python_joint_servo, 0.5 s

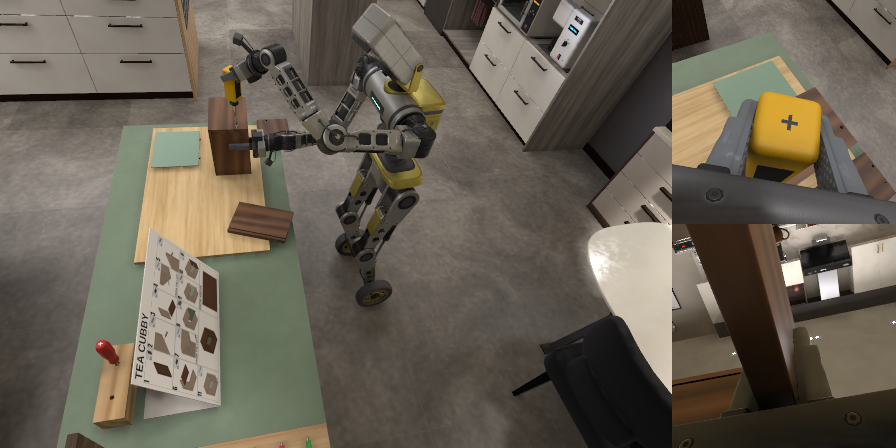R joints 20 0 -28 92 -56 -41 59, 617 -108 1025, 99 -13 0, 13 99 0, 16. L joints 93 -2 -47 62 -118 74 8, 597 -112 1305, 55 -60 -58, -74 -67 -1, 42. Torso joints 467. Base. Camera 714 1091 2019, -28 -58 -77, -94 31 11
right.servo_j([0.348, 0.005, -0.482, 1.611, -0.976, -0.723, 1.030])
right.gripper.move(0.016)
left.servo_j([1.630, -0.031, -0.829, 1.076, -2.067, 1.295, 0.134])
left.gripper.move(0.042)
torso.move(0.467)
base.move(0.000, 0.000, 0.000)

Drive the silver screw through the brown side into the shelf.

right.servo_j([0.352, 0.011, -0.486, 1.613, -0.961, -0.721, 1.012])
right.gripper.move(0.001)
left.servo_j([1.612, -0.034, -0.836, 1.067, -2.066, 1.283, 0.121])
left.gripper.move(0.032)
